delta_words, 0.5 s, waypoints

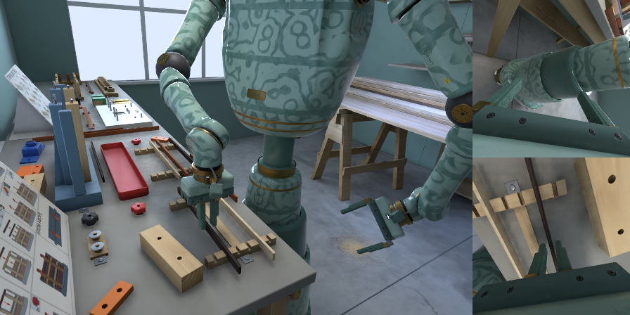R -50 417 577, 0 100 0, -87 0 -50, 18. L 367 519 703, -75 62 24, -23 -58 78, 110. Base. Camera 1258, 2 39 92, 100 -4 0

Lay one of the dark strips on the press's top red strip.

R down 12 tipaway 0 L right 0 B500500500
